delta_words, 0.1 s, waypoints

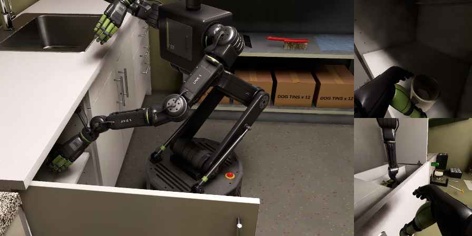R -293 486 1381, -72 69 4, 8 13 -99, 92, tips 15 -7 125, 21 100 125, 4 100 126, -13 101 122, -28 100 105. L -468 899 1144, -55 76 35, 52 -1 85, 96, tips 15 11 123, 21 -102 125, 4 -105 125, -13 -105 122, -27 -100 104. Camera 1499, 0 54 84, 100 1 0

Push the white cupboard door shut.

R right 0 tipleft 1 open 1t499499499m499500500r500500500l500500500 L right 29 up 23 near 23 tipaway 0t500500500i500497500m500500501r500500500l500497499
